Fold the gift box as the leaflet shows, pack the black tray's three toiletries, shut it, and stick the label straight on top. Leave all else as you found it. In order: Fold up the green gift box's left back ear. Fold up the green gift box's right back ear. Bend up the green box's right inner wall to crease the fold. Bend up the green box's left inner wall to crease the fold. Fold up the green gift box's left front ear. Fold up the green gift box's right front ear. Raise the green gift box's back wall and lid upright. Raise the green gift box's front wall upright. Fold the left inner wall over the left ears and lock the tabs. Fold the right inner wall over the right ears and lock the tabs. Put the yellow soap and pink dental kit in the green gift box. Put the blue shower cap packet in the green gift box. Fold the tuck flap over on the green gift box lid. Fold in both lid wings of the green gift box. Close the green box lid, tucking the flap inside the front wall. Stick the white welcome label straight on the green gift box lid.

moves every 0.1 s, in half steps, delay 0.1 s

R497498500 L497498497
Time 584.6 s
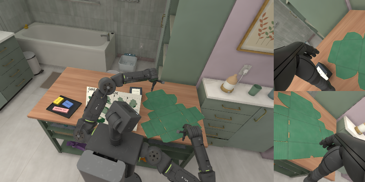C544 R598727387500600500528500596081t513490603i518589604m503590605r489590602l476588586e603713297 L544690462500600500472500404081t513510603i518411604m503410605r489410602l476412586e466650411

R487498501501496504500
R470496503504488513500e501512507
R450492505505478520500e503516506
R436490505508472526500
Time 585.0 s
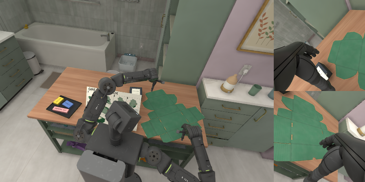C544 R595727387495600501524500597081t513490603i518589604m503590605r489590602l476588586e604714297 L544690462500600500472500404081t513510603i518411604m503410605r489410602l476412586e467650411

R429486503508470529500 L497500500
R428482499507468531500e503518509
R428478496509468533500e502522514
R428476493509468533500e501516507
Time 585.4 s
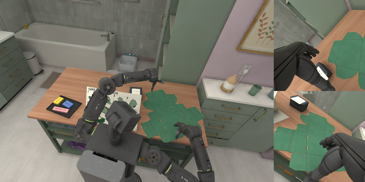C544 R582725388477597503505498600081t513490603i518589604m503590605r489590602l476588586e604717298 L544690462500600500472500404081t513510603i518411604m503410605r489410602l476412586e467650412

R430474489509468533500e500512506
R433470486509468533500e500508506
R436466481509466533500
R438464478509466533500
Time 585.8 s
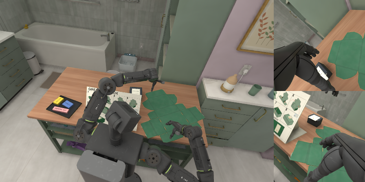C544 R569720386458591501486492599081t513490603i518589604m503590605r489590602l476588586e604719300 L544690462500600500472500404081t513510603i518411604m503410605r489410602l476412586e467650411

R446466477506470530500
R454468480505476526500
R469478485504482519500
R483488491
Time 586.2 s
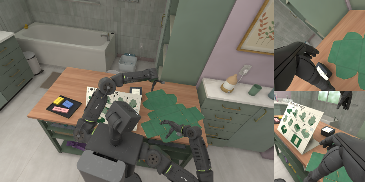C544 R559714382443582496471484594081t513490603i518589604m503590605r489590602l476588586e604721301 L544690462500600500472500404081t513510603i518411604m503410605r489410602l476412586e467650412

hold
R496498498
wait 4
R494498497
hold
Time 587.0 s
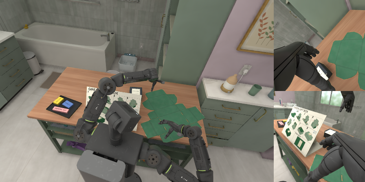C544 R558713382441580495468483593081t513490603i518589604m503590605r489590602l476588586e604721301 L544690462500600500472500404081t513510603i518411604m503410605r489410602l476412586e467650412

hold
hold
hold
B499497502
B499492504
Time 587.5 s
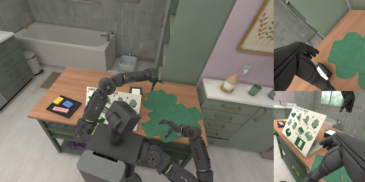C544 R558713382441581495468483593081t513490603i518589604m503590605r489590602l476588586e604721301 L544690462500600500472500404081t513510603i518411604m503410605r489410602l476412586e467650412

B498486507
B497481510
B496476514
B495472517
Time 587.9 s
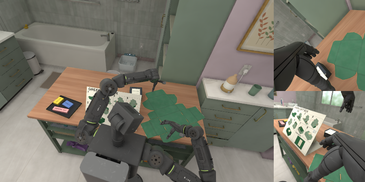C544 R562713381441581494467483593081t513490603i518589604m503590605r489590602l476588586e610721301 L547690461500600500474500403081t513510603i518411604m503410605r489410602l476412586e470650409

B494467519
B494462521
B494458523
B493454526
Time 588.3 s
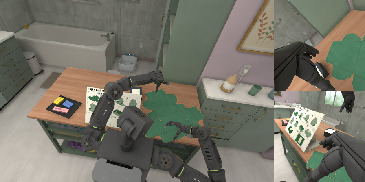C544 R572712379442581490461483591081t513490603i518589604m503590605r489590602l476588586e625721302 L552690458500600500479500402081t513510603i518411604m503410605r489410602l476412586e479650402

B492450528
B492446530
B492444531
B492441533
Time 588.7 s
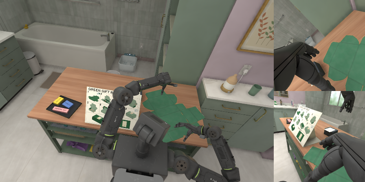C544 R588713378443581485454483587081t513490603i518589604m503590605r489590602l476588586e647721305 L562690455500600500488500401081t513510603i518411604m503410605r489410602l476412586e493650392

B491439534
B491437535
B491436535
L497498497 B490435536
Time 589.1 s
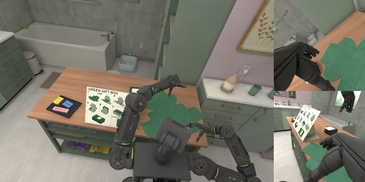C544 R608713378444581480445483582081t513490603i518589604m503590605r489590602l476588586e674721312 L574690452500600500498500400081t513510603i518411604m503410605r489410602l476412586e512650383

B490435537
B491435537
B491435536
B491435536
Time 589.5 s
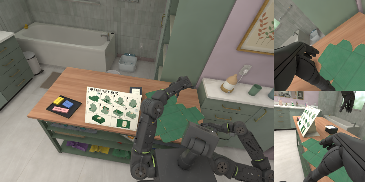C544 R629713380447581474436483575081t513490603i518589604m503590605r489590602l476588586e702721322 L586690450500600500509500400081t513510603i518411604m503410605r489410602l476412586e533650374

B491436536
B491438535
B491441533
B491444531
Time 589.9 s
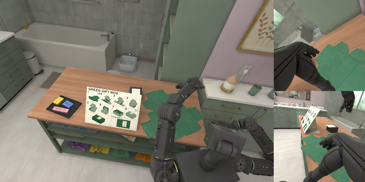C544 R649713385450580468428483568081t513490603i518589604m503590605r489590602l476588586e728721335 L599690449500600500520500402081t513510603i518411604m503410605r489410602l476412586e554650368

B492446530
B493449529
B493453527
B493457524
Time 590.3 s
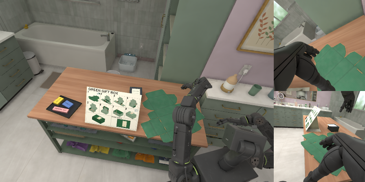C544 R665713390453581463422483561081t513490603i518589604m503590605r489590602l476588586e749721348 L610690450500600500529500404081t513510603i518411604m503410605r489410602l476412586e572650365

B494461522
B494465519
B495470516
B496475514
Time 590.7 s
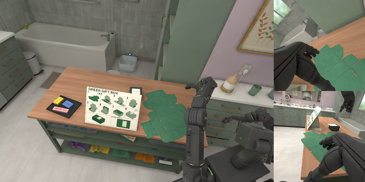C544 R677713395456580460419483555081t513490603i518589604m503590605r489590602l476588586e763721359 L618690451500600500536500407081t513510603i518411604m503410605r489410602l476412586e586650364

B497480512
B497485509
B498490505
hold
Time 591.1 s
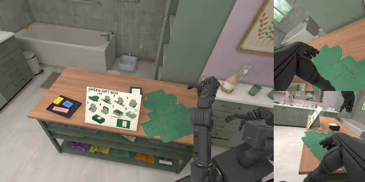C544 R683713398457580459417483552081t513490603i518589604m503590605r489590602l476588586e770721365 L622690452500600500539500408081t513510603i518411604m503410605r489410602l476412586e593650363

hold
hold
hold
hold
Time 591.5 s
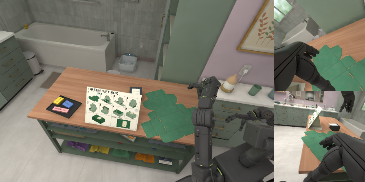C544 R684713398458581459416483552081t513490603i518589604m503590605r489590602l476588586e771721366 L622690452500600500539500408081t513510603i518411604m503410605r489410602l476412586e594650363

L482514492500504500500e470506500
L457532486501508501500e441506495
L429552479501512501500e410510488
L413562474501514501500e396518485
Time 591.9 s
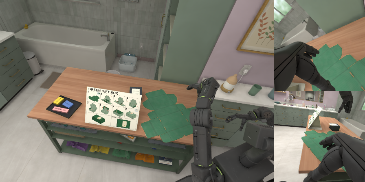C544 R685713398457580459416483552081t513490603i518589604m503590605r489590602l476588586e771721365 L620693451499600500537500407081t513510603i518411604m503410605r489410602l476412586e590651363

L409570473501516501500e386534483
L409572473501516501500e392538478
L409572473501516501500
L408572471501516501500
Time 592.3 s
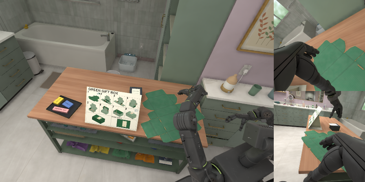C544 R684713398457580459416483552081t513490603i518589604m503590605r489590602l476588586e771721365 L604705447499600501528502404081t513510603i518411604m503410605r489410602l476412586e570655360

L408572471501516501500
L406572473503516503500
L406574473503516503500e430540464
L405574474501516501500e436542464
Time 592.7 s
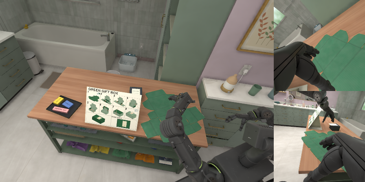C544 R684713398457580459416483552081t513490603i518589604m503590605r489590602l476588586e771721365 L587719443498600503518503402081t513510603i518411604m503410605r489410602l476412586e554662354

L407574474501516501500e433558464
L407572474501516501500e432572462
L405572474501516501500e439568458
L405572474501516501500e445572459
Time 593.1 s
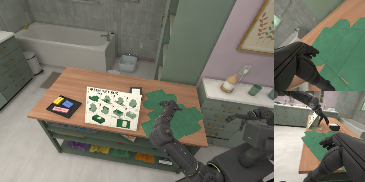C544 R684713398457580459416483552081t513490603i518589604m503590605r489590602l476588586e771721365 L570732439497600504508505400081t513510603i518411604m503410605r489410602l476412586e542672347

L406572476503516503500e452574460
L409572476503516503500e460568463
L420562479503514503500
L434550482501512501500
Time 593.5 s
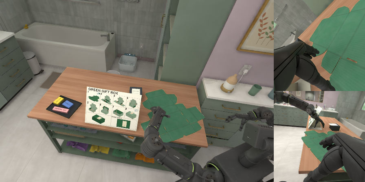C544 R684713398457581459416483552081t513490603i518589604m503590605r489590602l476588586e771721365 L553746435496600506497506400081t513510603i518411604m503410605r489410602l476412586e532685339

L461528490
L483512494
hold
hold
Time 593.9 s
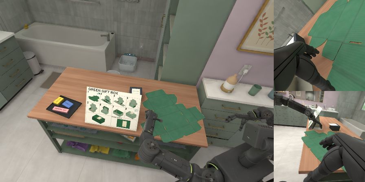C544 R684713398458581459416483552081t513490603i518589604m503590605r489590602l476588586e771721365 L544753433496600506491506401081t513510603i518411604m503410605r489410602l476412586e530690336

hold
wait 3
L500496497
hold
hold
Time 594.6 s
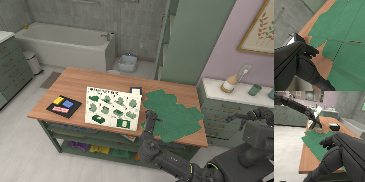C544 R684713398458581459416483552081t513490603i518589604m503590605r489590602l476588586e771721365 L544753432496600506492506401081t513510603i518411604m503410605r489410602l476412586e530690336

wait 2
R500500500
R501502504500502500500
R501504513500506503500e496512504
R501508521498508504500e493524510
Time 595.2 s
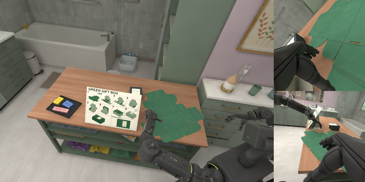C544 R684713399457580459417483553081t513490603i518589604m503590605r489590602l476588586e771721365 L544752432496600506492506401081t513510603i518411604m503410605r489410602l476412586e530690336

R499512528498510507500e490532510
R496516537498512507500e487536515
R494520544497514508500e481540521
R488524549496514507500e476546528
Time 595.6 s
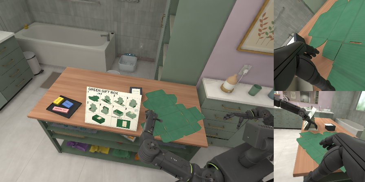C544 R683715405451578461421480558081t513490603i518589604m503590605r489590602l476588586e770726367 L544752432496600506492506401081t513510603i518411604m503410605r489410602l476412586e530690336

R480530555494514508500e471550533
R470532558494512508500e465552541
R460536559496510507500e457552551
R446536559497508506500e450550561
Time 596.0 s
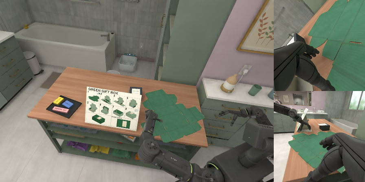C544 R679721416444573461427479565081t513490603i518589604m503590605r489590602l476588586e765735373 L544752432496600506492506401081t513510603i518411604m503410605r489410602l476412586e530690336

R430536557499506501500e444544569
R416534554500502497500e438534577
R402532548503500494500e429526583
R394528542507498490500e425512587
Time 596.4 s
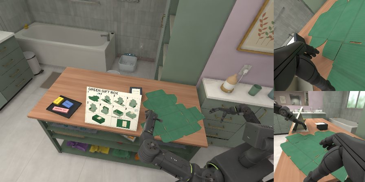C544 R666728426443573461428480567081t513490603i518589604m503590605r489590602l476588586e755743385 L544752432496600506492506401081t513510603i518411604m503410605r489410602l476412586e530690336

R387524534512496486500e423496588
R384520529516494482500e426480588
R386518522521494478500e425466587
R395516519525496474500e427458580
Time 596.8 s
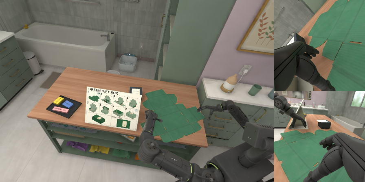C544 R646733433452580464424483563081t513490603i518589604m503590605r489590602l476588586e741743401 L544752432496600506492506401081t513510603i518411604m503410605r489410602l476412586e530690336

R405514518528498474500e431448573
R417512517531498474500e438440563
R429510517533498474500e444436555
R443508521535500476500e449434545
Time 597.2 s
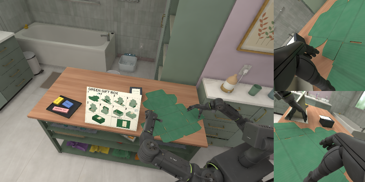C544 R629736437468592478420486558081t513490603i518589604m503590605r489590602l476588586e729734415 L544753432496600506492506401081t513510603i518411604m503410605r489410602l476412586e530690335

R454506521533500477500e458438537
R467504523532502478500e464442528
R477500522527502483500e471448522
R484498521523502487500e477454516
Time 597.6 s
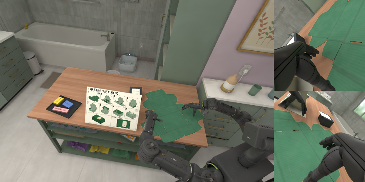C544 R621738442482598497418487555081t513490603i518589604m503590605r489590602l476588586e720723422 L544752432496600506492506401081t513510603i518411604m503410605r489410602l476412586e530690335

R490498515517502489500e485468511
R495498510511502495500e487480507
R500498503506502497500
hold
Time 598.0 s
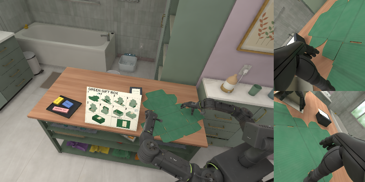C544 R619738445488599507418486555081t513490603i518589604m503590605r489590602l476588586e717716424 L544753432496600506492506401081t513510603i518411604m503410605r489410602l476412586e530690335

R501498499
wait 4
R504498499
hold
hold
